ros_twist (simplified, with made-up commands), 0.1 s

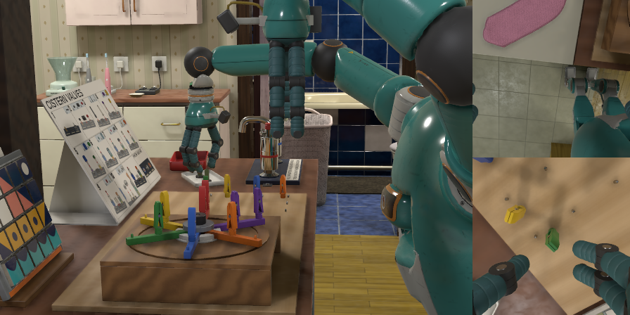R 530 -482 94, -1 0 -100, 58 81 -1, 38, tips 0 -28 146, 12 27 147, -12 27 147. L 344 296 324, 0 0 -100, 0 -100 0, 126, tips 0 75 145, 12 -74 147, -12 -74 147. Base. Camera 353 1223 466, 6 -98 -20, -100 -6 -2

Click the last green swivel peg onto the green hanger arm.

right_twist: {linear: {x: -0.010, y: 0.001, z: -0.039}, angular: {x: 0.00, y: 0.00, z: 0.10}}
right_gripper: {position: 0.028}
right_thumb: {thumb_x: 0.000, thumb_y: 0.000, thumb_z: 0.000}
right_index: {index_x: 0.000, index_y: -0.010, index_z: 0.000}
right_middle: {middle_x: 0.000, middle_y: 0.000, middle_z: 0.000}
left_twist: {linear: {x: 0.000, y: 0.000, z: 0.000}, angular: {x: 0.00, y: 0.00, z: 0.00}}
left_gripper: {position: 0.126}
left_thumb: {thumb_x: 0.000, thumb_y: 0.000, thumb_z: 0.000}
left_index: {index_x: 0.000, index_y: 0.000, index_z: 0.000}
left_middle: {middle_x: 0.000, middle_y: 0.000, middle_z: 0.000}
cmd_vel: {linear: {x: 0.000, y: 0.000}, angular: {z: 0.00}}
